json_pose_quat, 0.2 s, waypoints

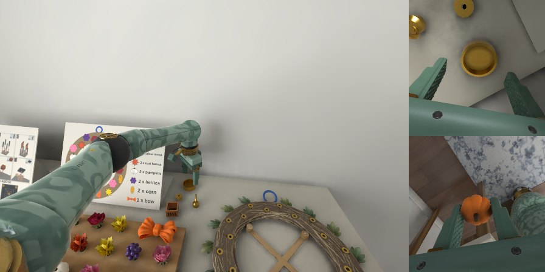R 477 -493 146, 1 -1 -100, -98 -20 -1, 37. L 594 478 61, 0 0 -100, 30 95 0, 80. Base. Head 38 27. Camera 165 76 555, 70 54 -46, 62 -79 2
{"right": {"position": [0.477, -0.493, 0.146], "rotation": [0.000, -0.775, 0.632, -0.004], "gripper": 0.037}, "left": {"position": [0.594, 0.478, 0.061], "rotation": [0.001, -0.154, -0.988, 0.000], "gripper": 0.080}, "base": [0.000, 0.000, 0.000], "head": [0.665, 0.475]}

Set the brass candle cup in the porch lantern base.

{"right": {"rotation": [0.000, -0.775, 0.632, -0.005], "gripper": 0.024}, "left": {"position": [0.594, 0.481, 0.042]}, "base": [0.000, 0.000, -0.001], "head": [0.662, 0.475]}
